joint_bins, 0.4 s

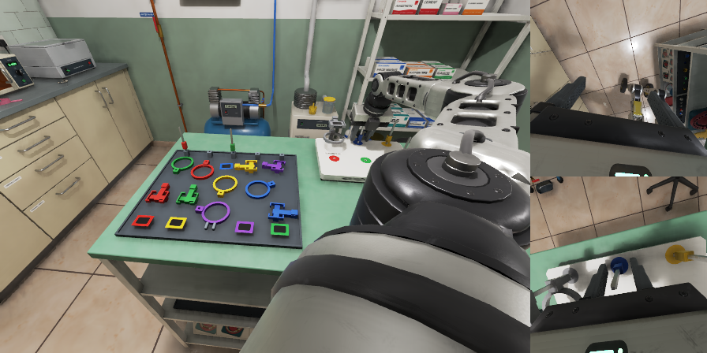R joints 89 103 -100 52 95 -63 10, 196 -808 909, 16 -27 -95, -87 -49 0, 40. L joints -30 124 32 98 119 -84 25, 420 358 1069, 0 0 -100, 0 -100 0, 110. Torso joints 399. Base. Head -55 40. Camera 89 -70 1282, 44 -63 -64, -82 -57 0

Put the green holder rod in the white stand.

127 131 133 133 124 125 130 93 128 128 128 128 128 128 128 255 128 128 128 128 128 128
